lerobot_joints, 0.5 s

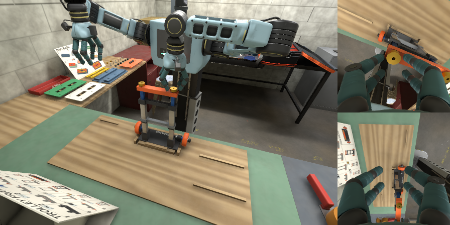R joints 119 43 -96 94 113 -103 -141, 463 -188 440, -2 0 -100, -97 -22 1, 40, tips 18 -28 131, 19 28 131, -19 28 131, -19 -28 131. L joints 113 50 -94 123 -65 92 19, 352 134 364, -7 -5 -100, 57 -82 0, 35, tips 19 25 131, 19 -26 131, -19 -26 131, -19 25 131. Torso joints 810. Base. Camera 876 408 652, -71 -39 -58, -50 86 3
{"right_j1.pos": 119.5, "right_j2.pos": 43.4, "right_j3.pos": -95.8, "right_j4.pos": 94.0, "right_j5.pos": 113.2, "right_j6.pos": -103.3, "right_j7.pos": -140.8, "right_grip.pos": 36, "right_thumb_x.pos": 18.4, "right_thumb_y.pos": -28.2, "right_thumb_z.pos": 131.5, "right_index_x.pos": 18.6, "right_index_y.pos": 28.5, "right_index_z.pos": 130.7, "right_middle_x.pos": -18.6, "right_middle_y.pos": 28.3, "right_middle_z.pos": 131.3, "right_ring_x.pos": -18.6, "right_ring_y.pos": -27.9, "right_ring_z.pos": 131.1, "left_j1.pos": 113.3, "left_j2.pos": 49.8, "left_j3.pos": -93.5, "left_j4.pos": 123.3, "left_j5.pos": -65.2, "left_j6.pos": 92.2, "left_j7.pos": 18.6, "left_grip.pos": 31, "left_thumb_x.pos": 19.0, "left_thumb_y.pos": 25.3, "left_thumb_z.pos": 131.0, "left_index_x.pos": 18.6, "left_index_y.pos": -25.9, "left_index_z.pos": 131.2, "left_middle_x.pos": -18.6, "left_middle_y.pos": -25.7, "left_middle_z.pos": 131.3, "left_ring_x.pos": -18.6, "left_ring_y.pos": 25.2, "left_ring_z.pos": 131.0, "t1.pos": 809.8, "forward.pos": 0.0, "left.pos": 0.0, "turn_left.pos": 0.0}

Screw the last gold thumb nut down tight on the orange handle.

{"right_j1.pos": 119.5, "right_j2.pos": 43.3, "right_j3.pos": -95.8, "right_j4.pos": 93.9, "right_j5.pos": 113.2, "right_j6.pos": -103.3, "right_j7.pos": -140.8, "right_grip.pos": 36, "right_thumb_x.pos": 18.4, "right_thumb_y.pos": -28.1, "right_thumb_z.pos": 131.5, "right_index_x.pos": 18.6, "right_index_y.pos": 28.2, "right_index_z.pos": 130.7, "right_middle_x.pos": -18.6, "right_middle_y.pos": 28.8, "right_middle_z.pos": 131.3, "right_ring_x.pos": -18.6, "right_ring_y.pos": -28.4, "right_ring_z.pos": 131.0, "left_j1.pos": 120.7, "left_j2.pos": 49.2, "left_j3.pos": -101.3, "left_j4.pos": 123.2, "left_j5.pos": -66.6, "left_j6.pos": 84.8, "left_j7.pos": 89.2, "left_grip.pos": 31, "left_thumb_x.pos": 19.0, "left_thumb_y.pos": 25.7, "left_thumb_z.pos": 130.3, "left_index_x.pos": 18.6, "left_index_y.pos": -25.8, "left_index_z.pos": 131.3, "left_middle_x.pos": -18.6, "left_middle_y.pos": -25.6, "left_middle_z.pos": 131.3, "left_ring_x.pos": -18.6, "left_ring_y.pos": 25.5, "left_ring_z.pos": 131.1, "t1.pos": 809.5, "forward.pos": 0.1, "left.pos": 0.0, "turn_left.pos": 0.0}
